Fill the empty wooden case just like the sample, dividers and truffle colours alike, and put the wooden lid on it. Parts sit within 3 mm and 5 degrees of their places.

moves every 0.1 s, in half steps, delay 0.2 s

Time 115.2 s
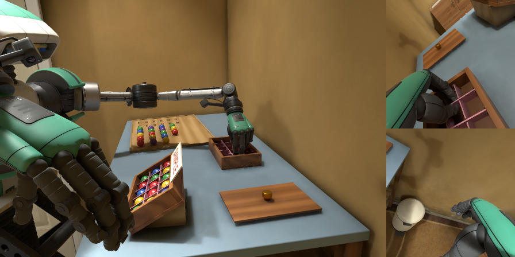C516 R465540310500600500598500479096t515488623i521606624m504606625r487607622l472604602e366527298 L532587465500600493485507599001t515461625i524445626m506444626r490459557l478458551e451541512

L498462500t500508500i500493500m500493500r500500502l500501501
L500456502t500513500i500488500m500488500r500501506l501502505
L500464500t500517500i500485500m500485500l500501504
L500470500m500490500r500500503l501502504
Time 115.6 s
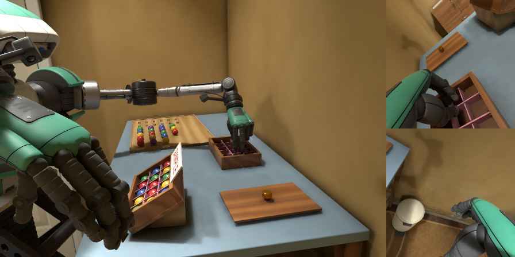C516 R465540310500600500598500479096t515488623i521606624m504606625r487607622l472604602e366526298 L532580465501600493485507599015t515467625i524438626m506437626r490460559l478460552e451537512

Lr500500502l500501504
Lr500500502l501501504
hold
L500498500r500500502
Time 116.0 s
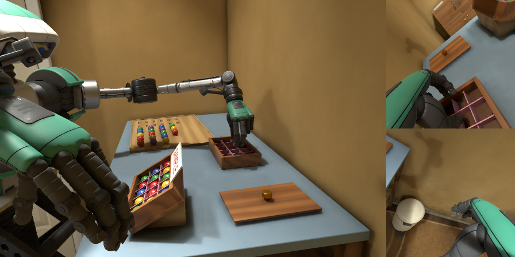C516 R465540310500600500598500479096t515488623i521606624m504606625r487607622l472604602e366526298 L532577465500600493485507599038t515480625i524427626m506427626r490460564l479461559e451536512

Lr500500502 B500499501
B502492511
B507479528
B512465546
B514458554
